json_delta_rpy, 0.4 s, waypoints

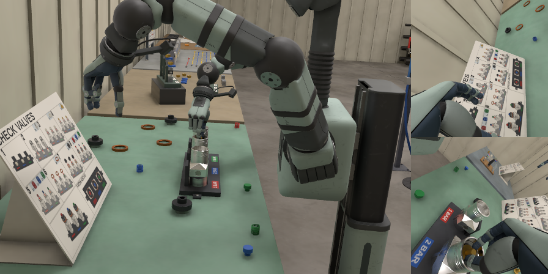R 364 -139 124, 0 -1 -100, 18 98 -1, 5, tips 13 27 105, 13 51 105, 6 37 56, -8 35 50. L 504 347 315, -1 0 -100, -82 57 1, 66, tips 13 0 105, 20 -79 106, 5 -78 106, -8 -34 55. Base. Camera 216 1253 547, 9 -95 -29, -99 -11 5

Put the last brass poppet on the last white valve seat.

{"right": {"position": {"x": 10.4, "y": 3.4, "z": 18.0}, "rotation": {"roll": 0.2, "pitch": -0.4, "yaw": -0.2}, "grip": 0.16, "thumb": {"thumb_x": -0.1, "thumb_y": -3.0, "thumb_z": 0.5}, "index": {"index_x": -0.2, "index_y": 8.0, "index_z": 0.8}, "middle": {"middle_x": -0.1, "middle_y": -0.1, "middle_z": 0.6}, "ring": {"ring_x": 0.0, "ring_y": -0.5, "ring_z": 0.5}}, "left": {"position": {"x": 0.3, "y": 0.0, "z": -0.1}, "rotation": {"roll": -0.1, "pitch": 0.0, "yaw": 0.0}, "thumb": {"thumb_x": 0.1, "thumb_y": -0.2, "thumb_z": 0.0}, "index": {"index_x": 0.0, "index_y": -0.2, "index_z": 0.0}, "middle": {"middle_x": 0.0, "middle_y": -0.2, "middle_z": 0.0}, "ring": {"ring_x": 0.0, "ring_y": 0.2, "ring_z": 0.0}}, "base": {"forward": 0.2, "left": 0.7, "turn_left": 0.0}}
